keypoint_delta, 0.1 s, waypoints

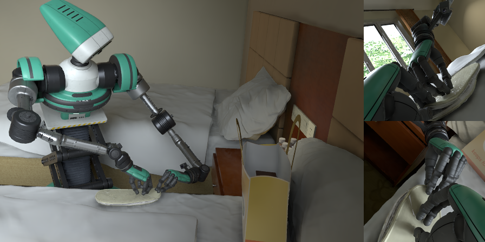R -128 791 1317, 1 100 1, 98 -2 17, 10, tips 16 34 122, 23 59 125, 6 57 123, -9 40 59, -21 40 53. L -55 786 1334, -67 57 -47, 46 82 33, 0, tips 15 -34 124, 24 -46 124, 6 -46 125, -10 -43 56, -22 -42 51. Camera 819, 2 34 94, 100 -5 0

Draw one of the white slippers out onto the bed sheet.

R498502498496500499504500501t499498501i501498500m500500500r500501502l500500502 L501500500t503472488i495513494m498512493r500501501l500500500
